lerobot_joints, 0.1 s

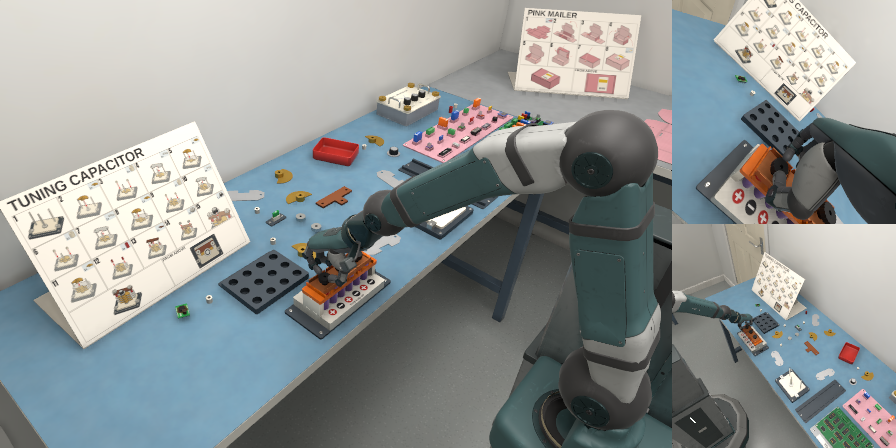R joints 89 12 123 9 0, 88 -499 85, 0 0 -100, 3 -100 0, 10, tips 18 30 106, 18 64 108, 6 44 63. Torso joints 564. Base. Camera 654 12 797, -60 -52 -60, -67 74 3
{"j1.pos": 88.5, "j2.pos": 11.5, "j3.pos": 122.5, "j4.pos": 8.9, "j5.pos": 0.1, "grip.pos": 10, "thumb_x.pos": 17.6, "thumb_y.pos": 29.6, "thumb_z.pos": 106.4, "index_x.pos": 17.5, "index_y.pos": 63.9, "index_z.pos": 108.2, "middle_x.pos": 6.1, "middle_y.pos": 44.5, "middle_z.pos": 62.9, "t1.pos": 563.8, "forward.pos": 0.0, "left.pos": 0.0, "turn_left.pos": 0.0}

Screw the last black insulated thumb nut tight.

{"j1.pos": 88.6, "j2.pos": 11.5, "j3.pos": 122.6, "j4.pos": 8.7, "j5.pos": 0.1, "grip.pos": 11, "thumb_x.pos": 17.6, "thumb_y.pos": 28.1, "thumb_z.pos": 105.9, "index_x.pos": 18.0, "index_y.pos": 67.4, "index_z.pos": 107.7, "middle_x.pos": 6.1, "middle_y.pos": 44.5, "middle_z.pos": 65.4, "t1.pos": 563.8, "forward.pos": 0.0, "left.pos": 0.0, "turn_left.pos": 0.0}
